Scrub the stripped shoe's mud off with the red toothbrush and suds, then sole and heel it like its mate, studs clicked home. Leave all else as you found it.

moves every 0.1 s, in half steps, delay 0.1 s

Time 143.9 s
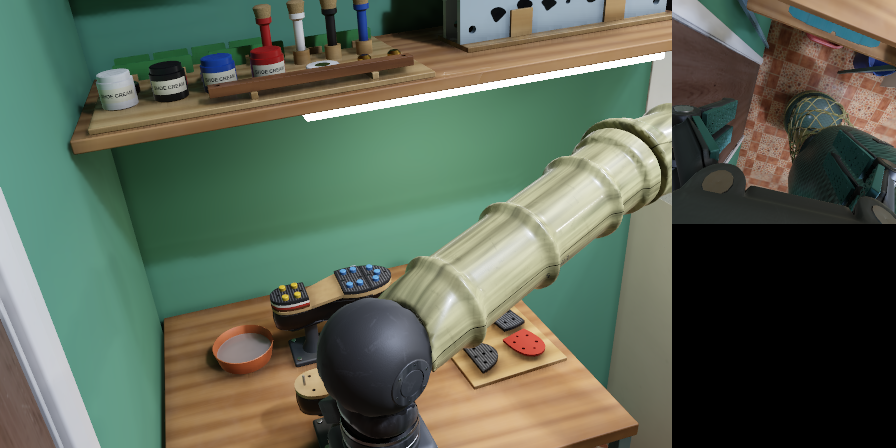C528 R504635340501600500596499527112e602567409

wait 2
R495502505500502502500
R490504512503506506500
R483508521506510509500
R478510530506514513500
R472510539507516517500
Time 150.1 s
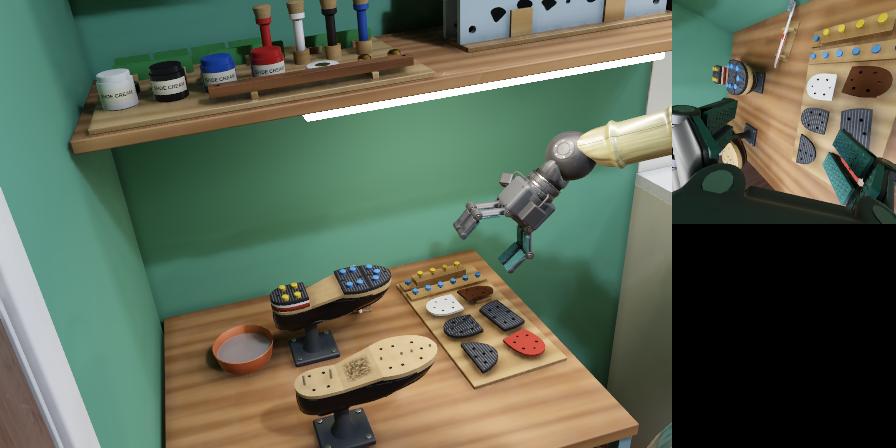C528 R557652501431572492571570508112e696575449

hold
hold
R481512509500500500460
R460526518500500500460
R442538527500500500460
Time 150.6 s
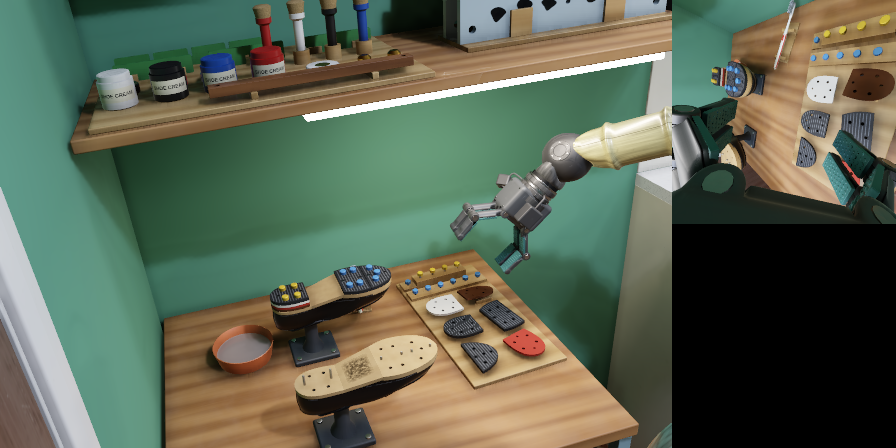C528 R554654503431572492571570508110e695575450

R430542533500500502460
R427548536500500502460
R425550536500500502460
R425548536501502504463
R425546536
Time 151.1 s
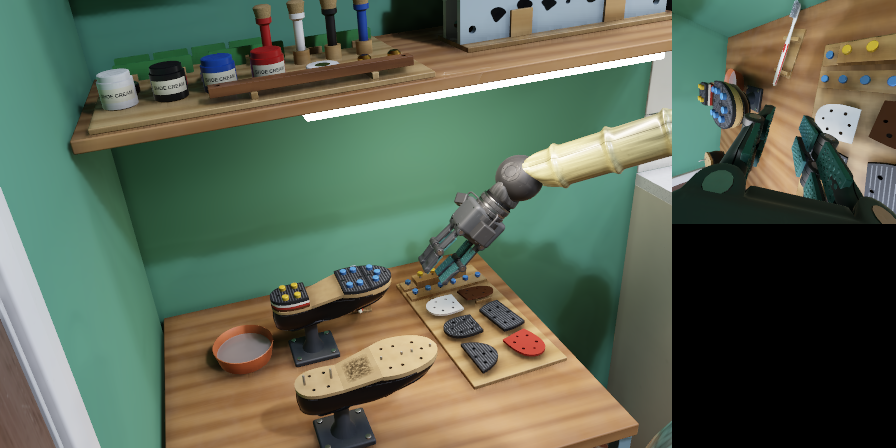C528 R535666512430571491570570508025e676582462

R429544536
R434542533502500502500
R448534527
R464522518
R483510509500502502500
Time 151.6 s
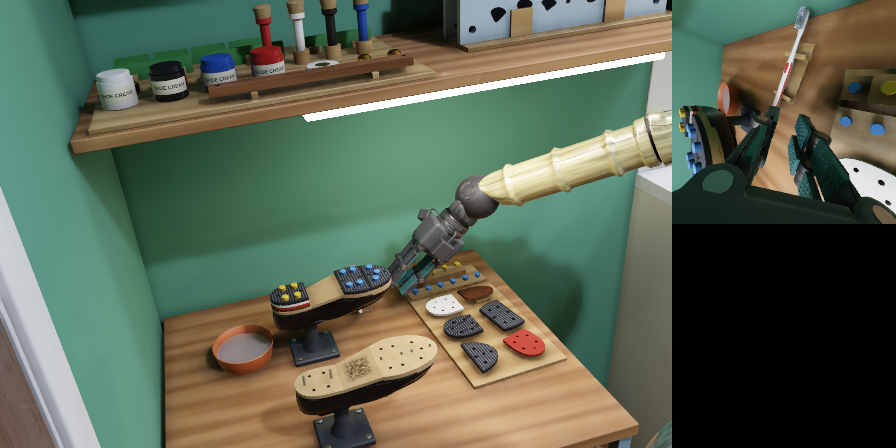C528 R518677520429570491570571509024e658592472

hold
R500500500
hold
hold
hold
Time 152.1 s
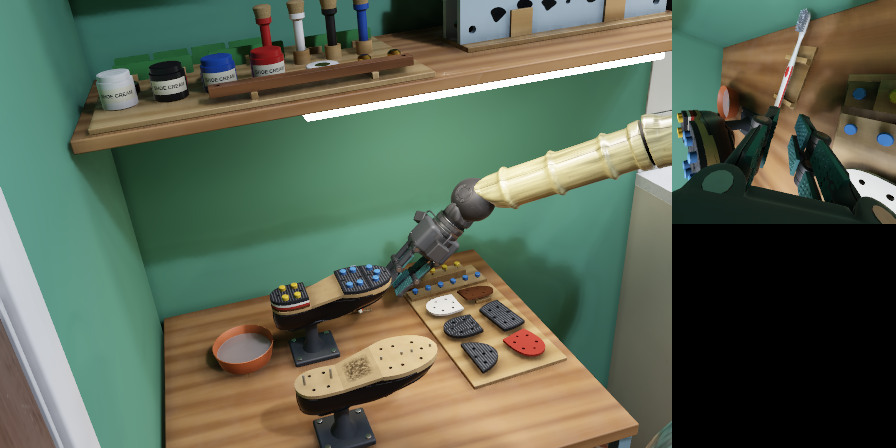C528 R516678521429569492569572508024e656593473

R493506493500500510500
R484516486498500523500
R479522483497500531500
R475524480495498533500
R472524478497498533500
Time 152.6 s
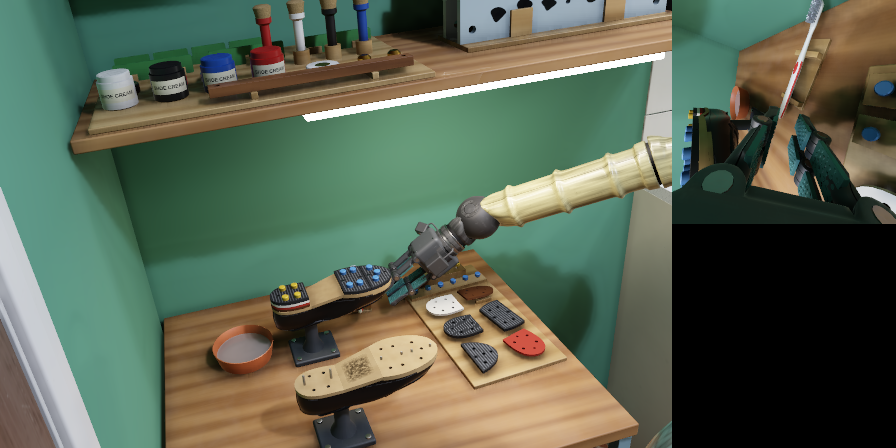C528 R512682517416554490553584507024e665610481

R473524480496500529500
R473520486497500521500
R472516488498500511500
R470512493499500504500
R473510494500500502500
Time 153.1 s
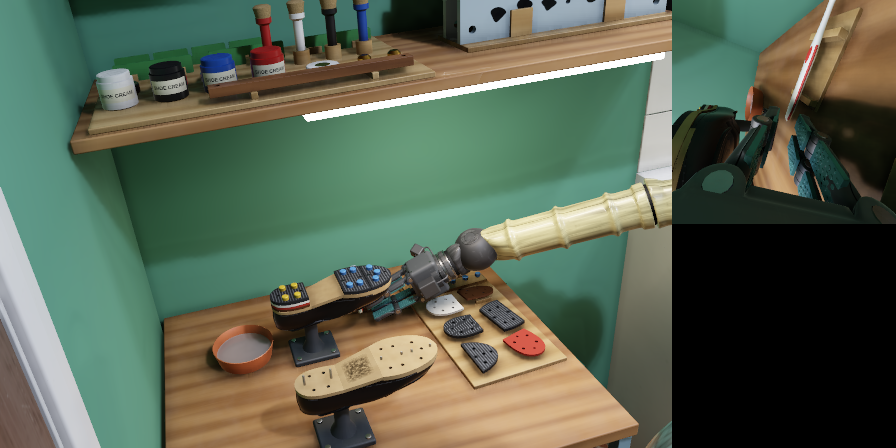C528 R505687514409540488540591505024e668628487

R475510498
R479508497
R486506498
R494504499
hold
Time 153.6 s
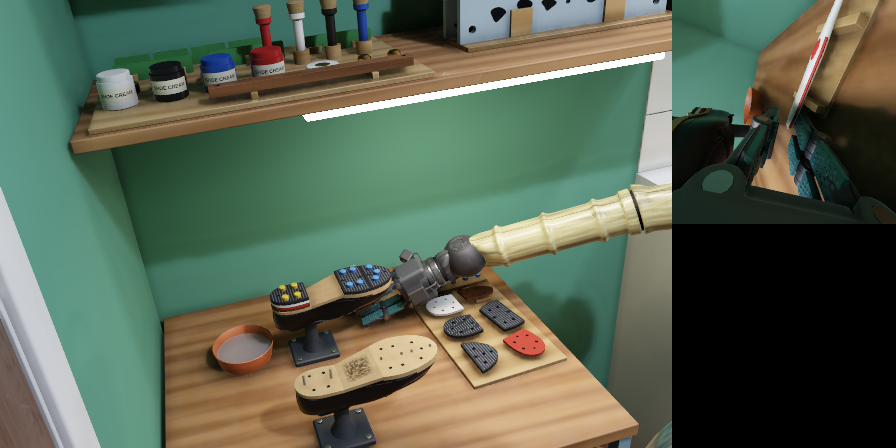C528 R499689513409540489540592505024e663631489

R500500498500500500476
hold
hold
hold
hold
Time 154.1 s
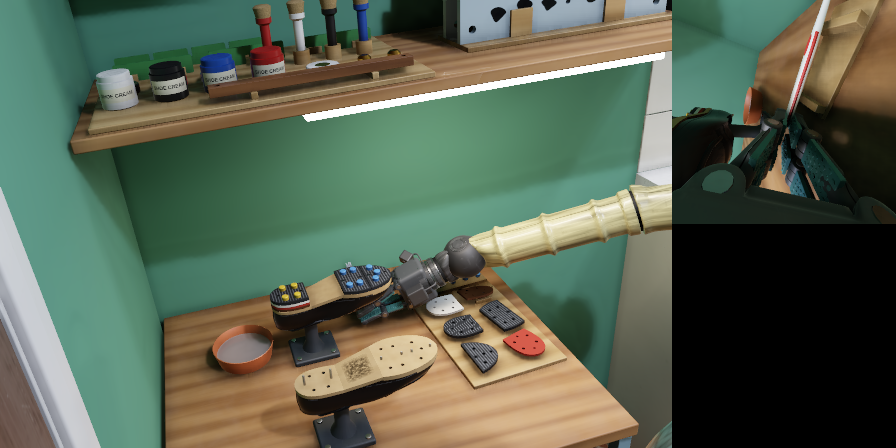C528 R499689513409540489540592505006e663631489

hold
R514488502
R531478503
R541472506e541488491
R543470505502498500500
R550466506512494500500
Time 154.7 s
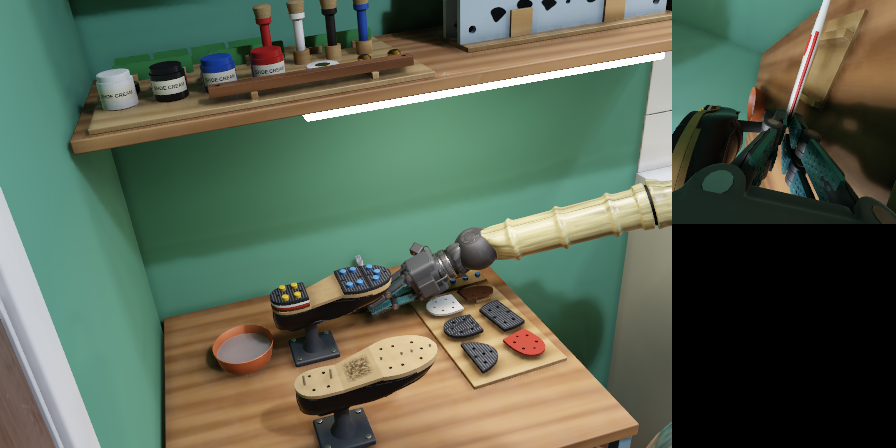C528 R508684514409540489540592506006e671628487

R556460505525490502500
R550454510543482503500
R537452514561472502500
R509452519569468501500
R483450523569470501500
